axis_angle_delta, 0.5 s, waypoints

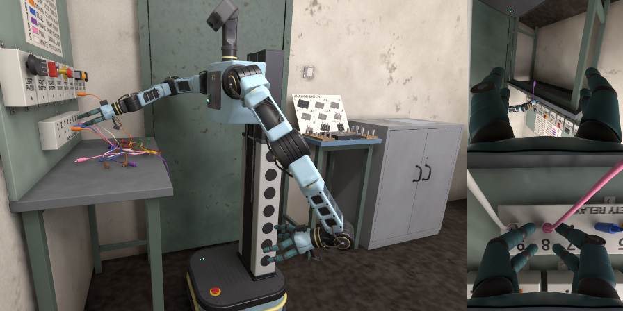R 633 -271 958, 94 -1 -34, 1 100 0, 26, tips 19 -21 131, 19 22 131, -19 19 130, -19 -20 131. L 3 365 605, 64 -67 -39, 68 72 -12, 112, tips 19 66 131, 19 -66 131, -19 -66 131, -19 66 131. Base. Camera 420 1070 1101, -34 -91 -24, -94 34 2

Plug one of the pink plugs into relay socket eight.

right position: -2.2 0.1 0.9; rotation: 0.00 1.00 0.00 9.9; gripper: 2.5; thumb: 0.0 0.0 0.0; index: 0.0 -0.1 0.0; middle: 0.0 0.1 0.1; ring: 0.0 -0.1 0.0
left position: 0.0 0.0 0.0; thumb: 0.0 0.0 0.0; ring: 0.0 0.0 0.0
base: 0.0 0.0 0.0
